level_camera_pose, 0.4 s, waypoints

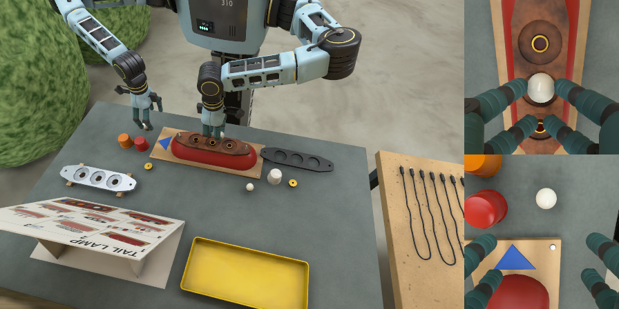R -293 652 570, 0 100 -1, 21 1 98, 77, tips 18 -46 131, 19 46 131, -19 45 131, -19 -45 131. L -48 612 468, 0 100 0, -21 0 -98, 21, tips 19 18 132, 19 -19 132, -19 -11 130, -19 9 130. Base. Camera 1570, 1 85 53, 100 -1 0
R427663392500600499521501598077t500500500i500500500m500500500r500500500 L488653367500600500479500402021t500500500i500500500m500500500r500500500 B500500500

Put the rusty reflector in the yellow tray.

R464659376500600500521500598076t500501500i500500499 L526653356500600500479500402006t500497499i500507498
